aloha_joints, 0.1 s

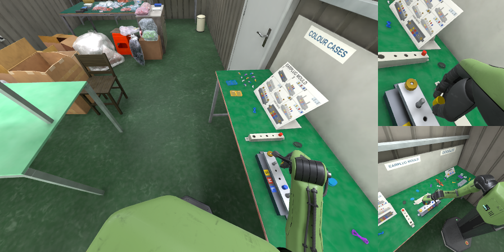R joints 1 24 126 -92 37, 463 -296 128, 7 -4 -100, 86 -50 8, 10, tips 15 33 124, 24 58 125, 6 59 125, -10 43 55. Torso joints 746. Base. Camera 117 28 691, 54 23 -81, 39 -92 0
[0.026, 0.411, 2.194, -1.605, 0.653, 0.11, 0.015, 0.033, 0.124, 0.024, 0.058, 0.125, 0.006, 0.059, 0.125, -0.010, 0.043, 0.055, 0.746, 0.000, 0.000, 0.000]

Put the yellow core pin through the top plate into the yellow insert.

[0.029, 0.397, 2.157, -1.648, 0.682, 0.00, 0.016, 0.044, 0.121, 0.023, 0.052, 0.123, 0.006, 0.055, 0.124, -0.010, 0.042, 0.056, 0.746, 0.000, 0.000, 0.000]
